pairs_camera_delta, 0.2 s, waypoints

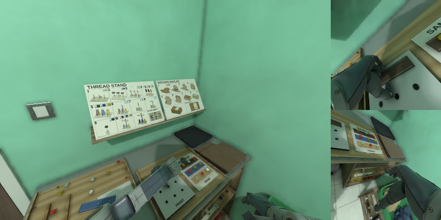R 329 413 417, 4 92 38, 21 -38 90, 96, tips 15 -12 123, 21 106 124, 4 106 125, -13 107 122, -28 104 102. L -25 421 664, -2 95 32, 56 28 -78, 29, tips 15 -15 107, 16 -76 108, 6 -44 67, -10 -41 59, -21 -40 54. Base. Camera 636, 0 -94 -34

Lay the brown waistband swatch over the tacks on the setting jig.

R: position x=+0 y=+0 z=+0 rotation rx=-0.1 ry=-0.2 rz=-0.1 | L: position x=-5 y=-18 z=-6 rotation rx=+0.1 ry=+0.0 rz=+0.3 grip=-2 thumb thumb_x=+2 thumb_y=-2 thumb_z=-1 index index_x=+1 index_y=+1 index_z=-1 middle middle_x=+0 middle_y=+0 middle_z=+8 ring ring_x=+0 ring_y=+1 ring_z=+7 little little_x=+0 little_y=+1 little_z=+6 | base forward=+0 left=+0 turn_left=+0.0
